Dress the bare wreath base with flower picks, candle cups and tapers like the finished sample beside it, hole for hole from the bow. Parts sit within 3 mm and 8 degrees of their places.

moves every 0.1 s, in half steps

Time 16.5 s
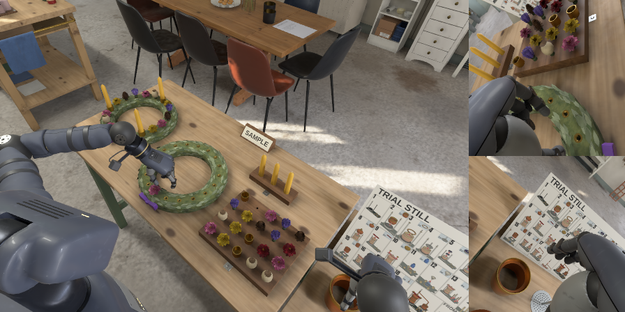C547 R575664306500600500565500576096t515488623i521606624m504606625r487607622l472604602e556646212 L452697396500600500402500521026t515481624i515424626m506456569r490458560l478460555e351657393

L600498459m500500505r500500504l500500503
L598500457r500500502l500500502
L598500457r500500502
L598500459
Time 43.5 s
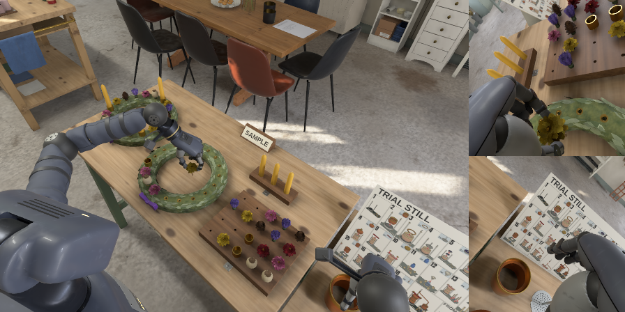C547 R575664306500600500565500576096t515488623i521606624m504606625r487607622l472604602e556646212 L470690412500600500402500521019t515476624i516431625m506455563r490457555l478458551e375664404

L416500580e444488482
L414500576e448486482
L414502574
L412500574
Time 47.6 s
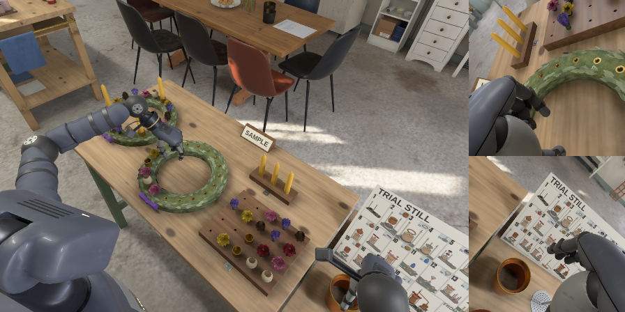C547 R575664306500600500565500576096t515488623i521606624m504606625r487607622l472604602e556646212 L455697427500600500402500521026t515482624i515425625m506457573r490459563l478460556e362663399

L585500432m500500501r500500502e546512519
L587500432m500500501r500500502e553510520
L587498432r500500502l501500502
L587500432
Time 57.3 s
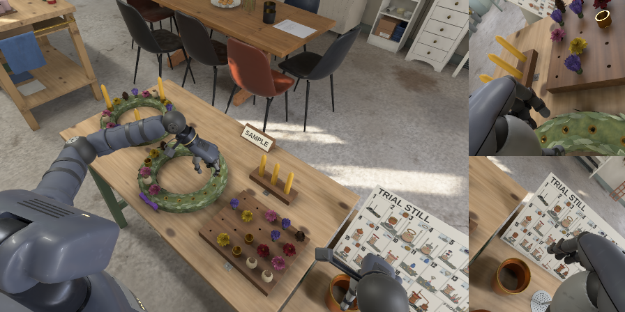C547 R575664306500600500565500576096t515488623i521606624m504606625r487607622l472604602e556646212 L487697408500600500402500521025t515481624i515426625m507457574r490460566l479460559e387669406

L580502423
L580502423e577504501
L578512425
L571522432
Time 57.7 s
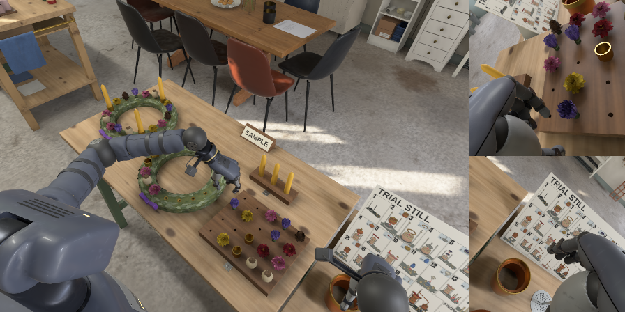C547 R575664306500600500565500576096t515488623i521606624m504606625r487607622l472604602e556646212 L504699392500600500402500521025t515481624i515426625m507457574r490460566l479460559e403671406

L549536454
L524544477i500501500
L507540491t501495499i501505499r500500499
L500528498t500497500i500502500r501500500
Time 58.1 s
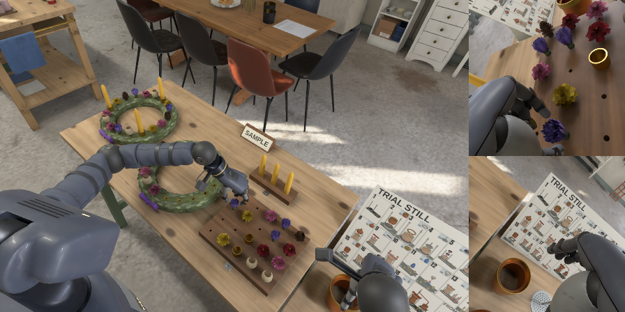C547 R575664306500600500565500576096t515488623i521606624m504606625r487607622l472604602e556646212 L510707387500600500402500521021t515479624i515429625m507457574r490460566l479460559e410675404

L500512500t500496500i500504500
L500504500t500500501i500499501
Lr499500500
Lt500501500i500499500r499500500
Lt500495500i500505500
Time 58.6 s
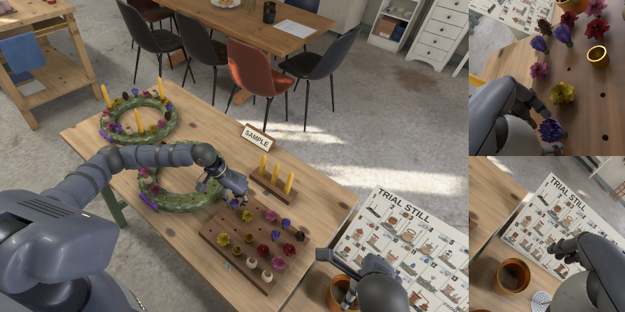C547 R576664306500600500565500576096t515488623i521606624m504606625r487607622l472604602e556646212 L510708387500600500402500521020t515478625i515428626m507457574r490460566l479460559e409676404

Lt500494500i500506500
Li500506500
Lt500499499i500503499
Lt500494498i500507498m500500499r500500499
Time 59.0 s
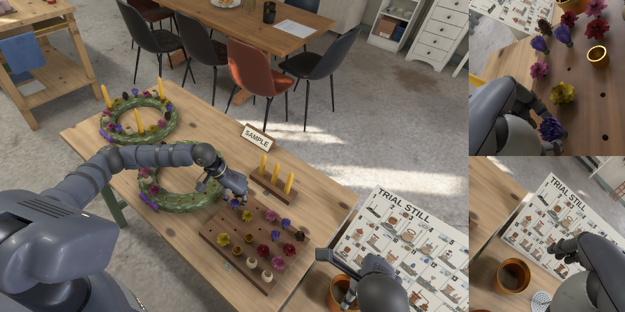C547 R575664306500600500565500576096t515488623i521606624m504606625r487607622l472604602e556646212 L509708387500600500402500521015t515475625i515432626m507457574r490460566l479460559e409676404

Lt501490497i501510497m500500497r500500497l500500497
L500498500t501490498i501509498
L500490500m500500497r500500497l501500497
L500476500m500500497r500500497l501499498
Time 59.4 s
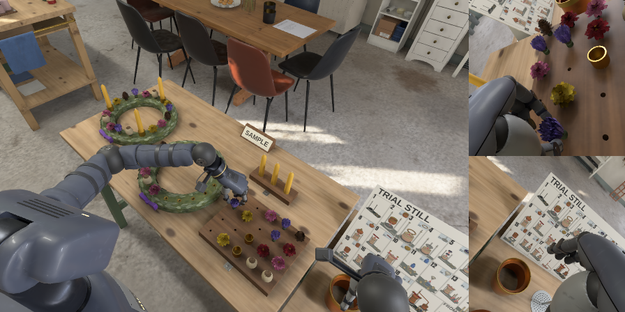C547 R575664306500600500565500576096t515488623i521606624m504606625r487607622l472604602e556646212 L509707387500600500402500521014t515474624i515433625m507457571r490460563l479460556e409676404

L500460500t500492498m500500497l501499498
L498444502m500500497r500500497l500500498
L489428511m500500497l500500498
L475420529500498500500m500500497r500499497l500500498
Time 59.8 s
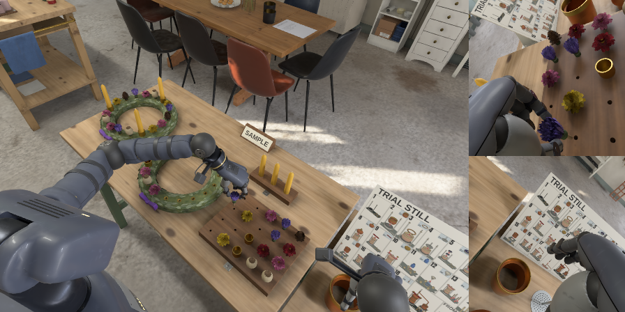C547 R576664306500600500565500576096t515488623i521606624m504606625r487607622l472604602e556646212 L509696388500600500402500521014t515474624i515433625m507457567r490460560l479460554e410671405

L458434553500496500500
L442456571500496500500m500499498r500499498l500499498e445470512
L433478582500496500500
L429492586500496500500
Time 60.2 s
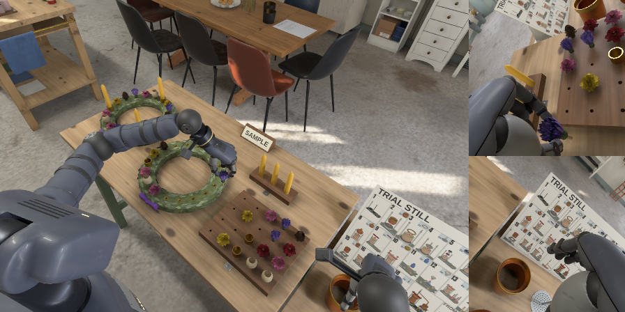C547 R575664306500600500565500576096t515488623i521606624m504606625r487607622l472604602e556646212 L498685402501600501402501518014t515474624i515433625m507456564r490459557l478459551e400665407

L429500586500496502500m500499498r500499499
L431500586500496502500
L431500584500494500500
L431500584500494500500r499498499
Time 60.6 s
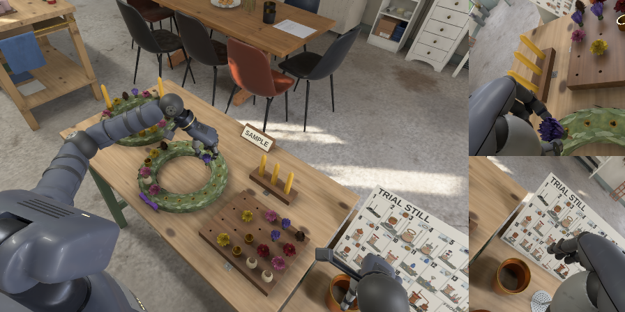C547 R575664306500600500565500576096t515488623i521606624m504606625r487607622l472604602e556646212 L484685418500600500401500515015t515474624i515433625m507455562r490458556l478459551e387664407

L429500586500496502500
L431500586500496502500
L431500586500494500500e472486497
L431500584
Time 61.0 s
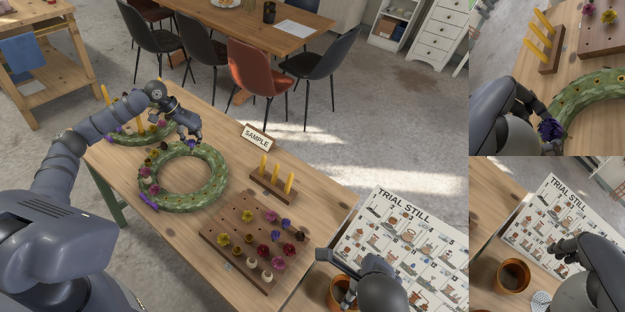C547 R575664306500600500565500576096t515488623i521606624m504606625r487607622l472604602e556646212 L468685438500600500401500511015t515474624i515433625m507455562r490457556l478458551e380662406

L431500584500496500500
L433502582
L440504573502496502500
L451506562
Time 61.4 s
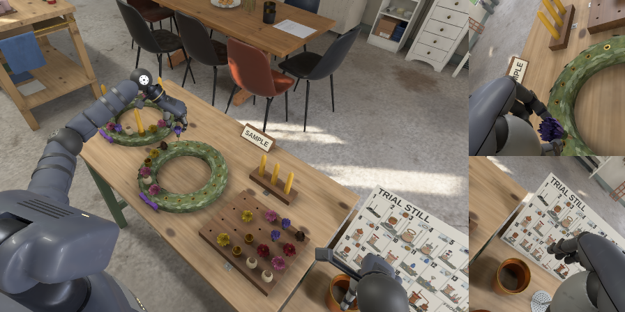C547 R575664306500600500565500576096t515488623i521606624m504606625r487607622l472604602e556646212 L453686455500600500400500509015t515474624i515433625m507455562r490457556l478458551e378661406

L466508542
L481508524500500500500
hold
L498502502
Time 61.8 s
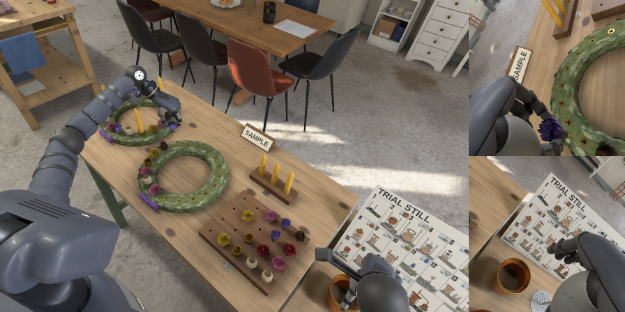C547 R575664306500600500565500576096t515488623i521606624m504606625r487607622l472604602e556646212 L448687461500600500400500508015t515474624i515433625m507455562r490457556l478458551e380660406

hold
hold
L500510498
L500524498
L500544500
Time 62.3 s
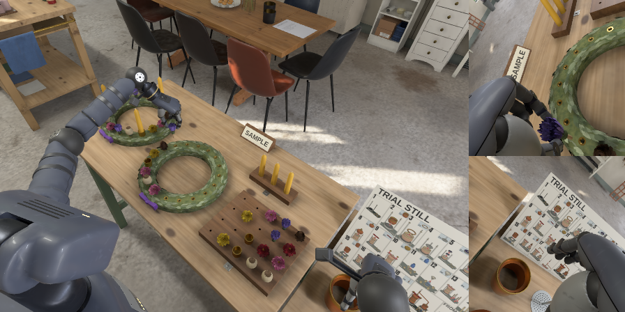C547 R575664306500600500565500576096t515488623i521606624m504606625r487607622l472604602e556646212 L448690461500600500400500508015t515474624i515433625m507455562r490457556l478458551e379661406

L500556500
L500554500e491514495
L500542500
L500534500
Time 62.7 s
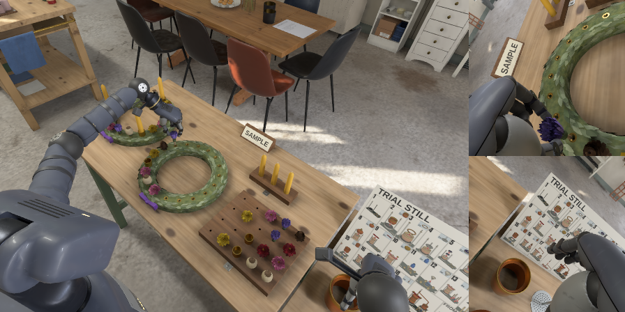C547 R575664306500600500565500576096t515488623i521606624m504606625r487607622l472604602e556646212 L448700461500600500400500508015t515474624i515433625m507455562r490457556l478458551e378664405

L500530498
L500526500
L500520500
L500512500t499492498
